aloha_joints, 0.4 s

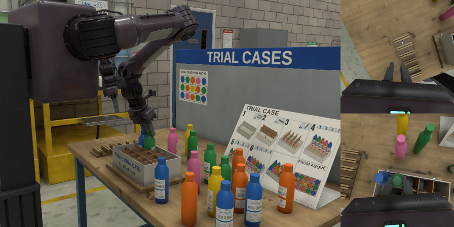R joints 103 3 -122 110 -60 -25 8, 431 22 971, 45 5 -89, 12 -99 0, 25. L joints 111 71 -123 103 -64 4 -93, 488 357 1017, 17 -12 -98, -57 -82 0, 18. Torso joints 835. Base. Camera -332 -934 1290, 66 72 -19, 74 -68 1
[1.936, 1.236, -2.147, 1.797, -1.110, 0.072, -1.625, 0.16, 1.793, 0.046, -2.132, 1.928, -1.050, -0.444, 0.148, 0.23, 0.835, 0.000, 0.000, 0.000]

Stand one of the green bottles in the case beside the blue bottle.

[1.937, 1.236, -2.146, 1.797, -1.111, 0.072, -1.625, 0.16, 1.788, 0.041, -2.140, 1.922, -1.045, -0.444, 0.149, 0.35, 0.835, 0.000, 0.000, 0.000]
